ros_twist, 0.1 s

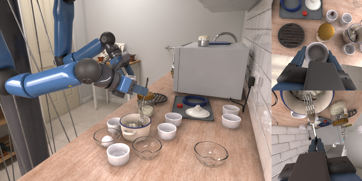R 569 38 177, 45 77 -45, -87 50 -1, 9. L 403 237 157, 51 0 -86, 0 -100 0, 71. Base. Camera 836 -553 391, -43 85 -31, 90 44 -2

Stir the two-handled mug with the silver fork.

right_twist: {linear: {x: -0.125, y: -0.014, z: -0.078}, angular: {x: 0.00, y: 0.00, z: 0.00}}
right_gripper: {position: 0.000}
left_twist: {linear: {x: 0.000, y: 0.000, z: 0.000}, angular: {x: 0.00, y: 0.00, z: 0.00}}
left_gripper: {position: 0.061}
cmd_vel: {linear: {x: 0.000, y: 0.000}, angular: {z: 0.00}}
